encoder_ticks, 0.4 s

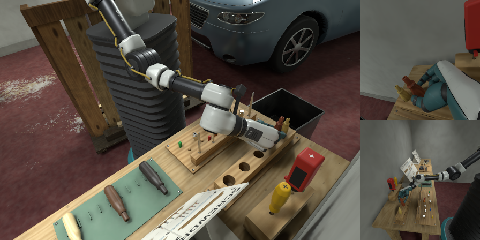R joints 35 13 55 60 -41 12, 676 -224 98, 32 79 -53, 93 -38 0, 12, tips 15 28 124, 15 64 125, 7 45 62, -10 42 56, -22 42 51. Torso joints 432. Base. Camera 669 -753 598, -41 61 -68, 87 48 -9
2442,2199,2677,2733,1576,2189,12,15,28,124,15,64,125,7,45,62,-10,42,56,-22,42,51,432,0,0,2048

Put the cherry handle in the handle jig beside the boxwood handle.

2438,2202,2681,2735,1575,2189,0,16,37,122,16,55,124,7,45,62,-10,43,56,-21,41,51,432,0,0,2048
